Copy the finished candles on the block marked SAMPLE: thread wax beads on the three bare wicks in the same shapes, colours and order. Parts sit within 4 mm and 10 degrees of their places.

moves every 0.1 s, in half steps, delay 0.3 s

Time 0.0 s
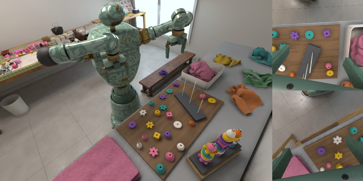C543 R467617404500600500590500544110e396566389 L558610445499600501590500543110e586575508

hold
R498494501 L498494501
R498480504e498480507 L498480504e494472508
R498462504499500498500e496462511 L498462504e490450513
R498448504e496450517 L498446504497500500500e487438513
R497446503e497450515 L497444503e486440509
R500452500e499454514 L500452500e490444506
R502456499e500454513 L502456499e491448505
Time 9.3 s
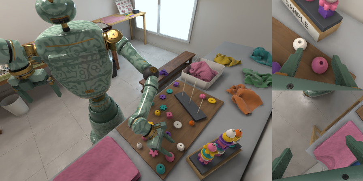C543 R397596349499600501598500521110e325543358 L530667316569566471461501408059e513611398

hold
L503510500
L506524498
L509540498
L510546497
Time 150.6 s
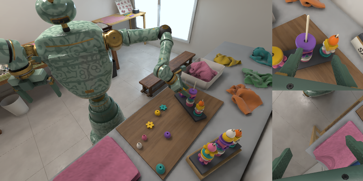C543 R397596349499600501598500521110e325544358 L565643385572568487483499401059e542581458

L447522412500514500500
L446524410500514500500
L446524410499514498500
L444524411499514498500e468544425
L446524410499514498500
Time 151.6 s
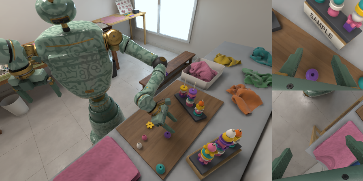C543 R397596349499600501598501521110e325543358 L536656336567568470460500408059e528611419

L446526410498514501500
L448524413498514501500
L450524419497514500500
L460520434497512500500
L473514452498508501500
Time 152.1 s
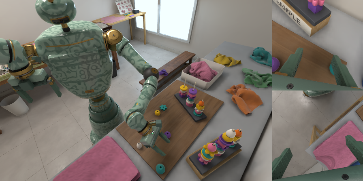C543 R397596349499600501598501521110e325543358 L521663313563568463449500414059e512615400

L485510473500506500500
hold
hold
L501500502
hold
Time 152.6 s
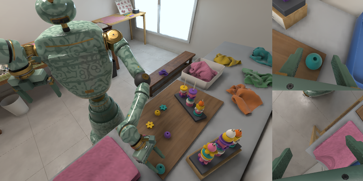C543 R397596349499600501598500521110e325543358 L515667301561568459444500417059e502614392

L502508499
L506518498
L509534495
L510546494
L507544496
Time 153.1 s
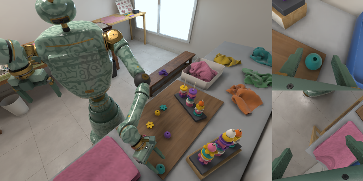C543 R397596349499600501598500521110e325543358 L515669301561568458444499417059e502615392

L503536500
L501522502
L498512501
L498506501
hold
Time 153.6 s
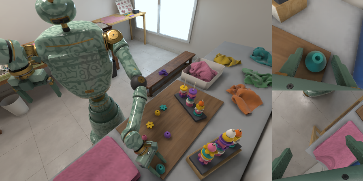C543 R397596349499600501598500521110e325543358 L517679300561568458444499417059e496617390

hold
L500498500498500501472
hold
L500498500500500500500
hold
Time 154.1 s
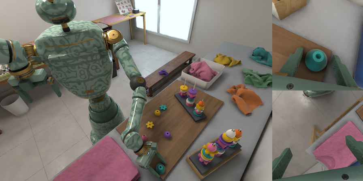C543 R397596349499600501598500521110e325543358 L517680300560568458444499417044e496617390

hold
hold
L504478507500498500500
L510460521500496500500
L524454550500488500500e562494537
L537456581500482500500
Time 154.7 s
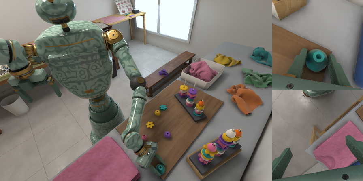C543 R397596349499600501598500521110e325543358 L517680300560568458444499417042e497617391

L545458598500480500500
L549460602502478499500
L548462601502478499500
L546462602502478499500
L548462604503476500500
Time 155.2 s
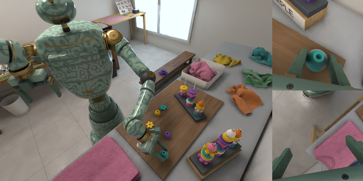C543 R397596349499600501598500521110e325544358 L525668318565568465455498411042e516617405

L546460605503476500500e548478564
L545460603500476500500
L545460603500474500500
L542458603503474500500
L542458603503474500500
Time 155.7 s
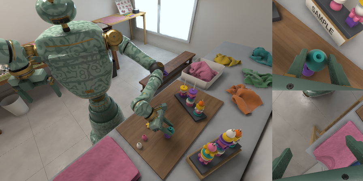C543 R397596349499600501598500521110e325544358 L537657345570568479473499404042e530612424

L542458603502474499500
L540456604502474499500
L539456606503474500500
L538456604501474502500
L539456606501472502500
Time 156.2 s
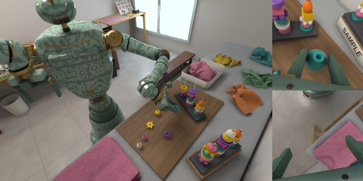C543 R397596349499600501598500521110e325544358 L548646372573568496495499400042e539600442

L536456605501472502500
L534456602503474500500
L531458594503476500500
L525466573500480500500
L518476553500486500500
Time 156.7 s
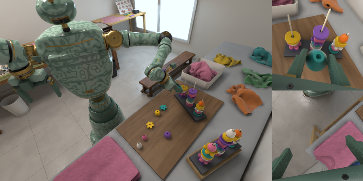C543 R397596349499600501598500521110e325544358 L558635399572568513518500402042e542578460

L509488529500492500500
hold
hold
hold
L518500506
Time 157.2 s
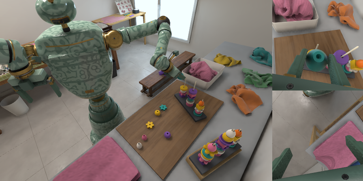C543 R397596349499600501598500521110e325544358 L563629413570568522531500405042e539567468

L533500511
L540500513500500500500
L540500513
L530502511
L516506507
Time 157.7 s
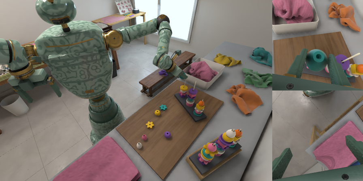C543 R397596349499600501598500521110e325544358 L569629415570568523531500405042e539565470

L505510503
L501514502
L498522501
L497530500
L497540500
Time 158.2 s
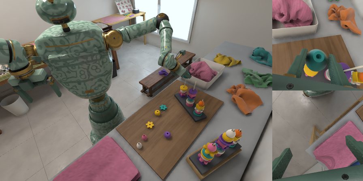C543 R397596349499600501598500521110e325544358 L574631416570568523531500405042e538564470

L498550501
L498562501
L498568501
L497558500
L497542500
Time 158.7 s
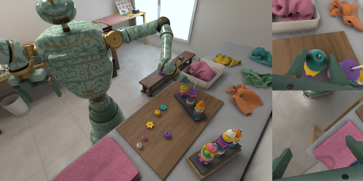C543 R397596349499600501598500521110e325544358 L573643417570568523531500405042e540569467

L497524500
L498512501
hold
hold
hold
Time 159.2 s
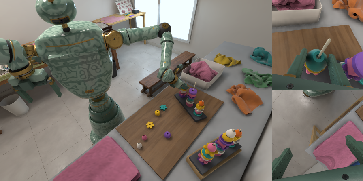C543 R397596349499600501598500521110e325544358 L573653416570567522531500405042e541575464

L500500500500500500500
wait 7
L500500500500500500513
hold
hold
hold
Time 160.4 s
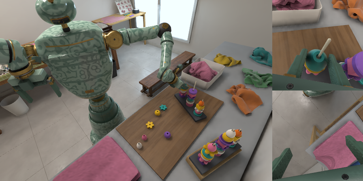C543 R397596349499600501598500521110e325544358 L573653416570567523531500405042e541575464

L494494500
L474478493500502503500
L452468483500506503500
L438478463500516500500
L432498447499528498512
L429514434499534498500
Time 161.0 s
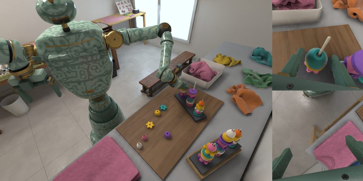C543 R397596349499600501598500521110e325544358 L570650415570568522529500404055e541574464

L428522433500536500500
L427524431500538500500
L425526429500540500500
L425528429499538498500
L424528431499538498500
